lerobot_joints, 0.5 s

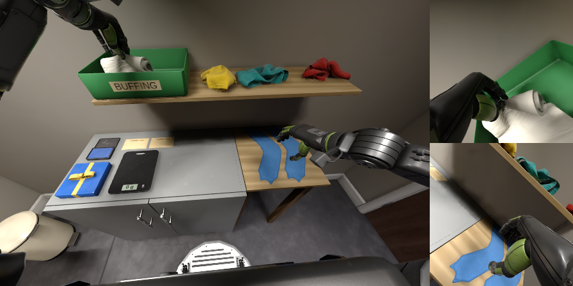R joints 85 94 -88 140 53 -45 46, 398 -281 999, 25 8 -97, 93 26 26, 60, tips 14 10 124, 21 84 126, 4 84 125, -13 85 122, -28 86 109. L joints 99 40 -62 84 58 -85 37, 622 236 1232, 26 1 -96, -96 -1 -27, 0, tips 11 -47 121, 23 -58 126, 3 -63 126, -13 -54 122, -27 -55 109. Torso joints 415. Base. Camera 101 -7 1382, 67 -5 -74, -8 -100 0
{"right_j1.pos": 84.9, "right_j2.pos": 93.6, "right_j3.pos": -88.2, "right_j4.pos": 140.2, "right_j5.pos": 53.4, "right_j6.pos": -45.1, "right_j7.pos": 46.1, "right_grip.pos": 62, "right_thumb_x.pos": 14.4, "right_thumb_y.pos": 9.7, "right_thumb_z.pos": 124.2, "right_index_x.pos": 20.8, "right_index_y.pos": 84.3, "right_index_z.pos": 125.5, "right_middle_x.pos": 3.7, "right_middle_y.pos": 84.1, "right_middle_z.pos": 125.4, "right_ring_x.pos": -12.6, "right_ring_y.pos": 84.8, "right_ring_z.pos": 121.6, "right_little_x.pos": -27.9, "right_little_y.pos": 86.4, "right_little_z.pos": 108.7, "left_j1.pos": 99.5, "left_j2.pos": 40.0, "left_j3.pos": -61.6, "left_j4.pos": 83.6, "left_j5.pos": 58.1, "left_j6.pos": -85.1, "left_j7.pos": 37.3, "left_grip.pos": 0, "left_thumb_x.pos": 11.1, "left_thumb_y.pos": -46.7, "left_thumb_z.pos": 121.2, "left_index_x.pos": 22.7, "left_index_y.pos": -58.4, "left_index_z.pos": 125.5, "left_middle_x.pos": 3.3, "left_middle_y.pos": -62.5, "left_middle_z.pos": 126.2, "left_ring_x.pos": -12.7, "left_ring_y.pos": -54.1, "left_ring_z.pos": 122.2, "left_little_x.pos": -27.3, "left_little_y.pos": -55.2, "left_little_z.pos": 109.5, "t1.pos": 414.9, "forward.pos": 0.0, "left.pos": 0.0, "turn_left.pos": 0.0}

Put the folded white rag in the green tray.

{"right_j1.pos": 84.9, "right_j2.pos": 93.6, "right_j3.pos": -88.2, "right_j4.pos": 140.2, "right_j5.pos": 53.4, "right_j6.pos": -45.1, "right_j7.pos": 46.1, "right_grip.pos": 62, "right_thumb_x.pos": 14.5, "right_thumb_y.pos": 9.4, "right_thumb_z.pos": 124.2, "right_index_x.pos": 20.8, "right_index_y.pos": 84.7, "right_index_z.pos": 125.5, "right_middle_x.pos": 3.8, "right_middle_y.pos": 83.9, "right_middle_z.pos": 125.5, "right_ring_x.pos": -12.6, "right_ring_y.pos": 85.3, "right_ring_z.pos": 121.6, "right_little_x.pos": -27.8, "right_little_y.pos": 86.6, "right_little_z.pos": 108.7, "left_j1.pos": 97.4, "left_j2.pos": 37.2, "left_j3.pos": -62.4, "left_j4.pos": 77.9, "left_j5.pos": 56.0, "left_j6.pos": -80.7, "left_j7.pos": 35.3, "left_grip.pos": 0, "left_thumb_x.pos": 18.9, "left_thumb_y.pos": -71.4, "left_thumb_z.pos": 108.0, "left_index_x.pos": 20.0, "left_index_y.pos": -39.6, "left_index_z.pos": 117.5, "left_middle_x.pos": 4.7, "left_middle_y.pos": -50.8, "left_middle_z.pos": 120.7, "left_ring_x.pos": -12.5, "left_ring_y.pos": -54.0, "left_ring_z.pos": 121.8, "left_little_x.pos": -27.2, "left_little_y.pos": -55.1, "left_little_z.pos": 109.5, "t1.pos": 414.9, "forward.pos": 0.0, "left.pos": 0.1, "turn_left.pos": 0.0}
